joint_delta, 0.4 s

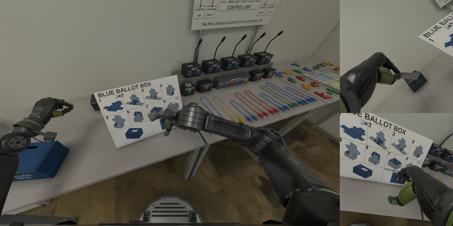R joints 59 23 -64 126 34 -94 80, 414 20 158, 2 29 -96, 99 12 6, 60, tips 15 9 124, 21 84 125, 4 84 125, -12 85 122, -27 87 109. L joints -15 47 32 112 67 -26 -14, 493 467 210, 76 -2 -64, -64 4 -76, 0, tips 15 -40 125, 17 -50 125, 6 -45 63, -11 -43 56, -22 -42 51. Torso joints 361. Base. Head 0 46. Camera 103 -2 571, 69 0 -72, 0 -100 0

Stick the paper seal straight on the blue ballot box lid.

R501498499499500499500501t500499500i500500500m500500500r500500500 L499501500498503502498501t504490497i501506498m500500499r500500500l500500500 B485553500 E499500
